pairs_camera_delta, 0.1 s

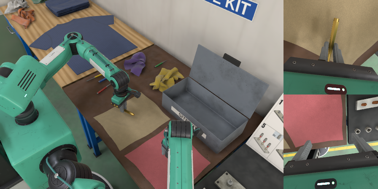R 130 267 935, 2 70 71, 62 55 -55, 110. L -98 77 1271, 3 70 72, -55 61 -57, 13. Base. Camera 1012, -2 -70 -71

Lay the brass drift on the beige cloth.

R: position x=+0 y=+0 z=+0 rotation rx=+0.0 ry=+0.1 rz=-0.1 | L: position x=-3 y=+18 z=-18 rotation rx=+0.1 ry=+4.8 rz=+5.1 grip=-7 | base forward=+0 left=+0 turn_left=+0.0
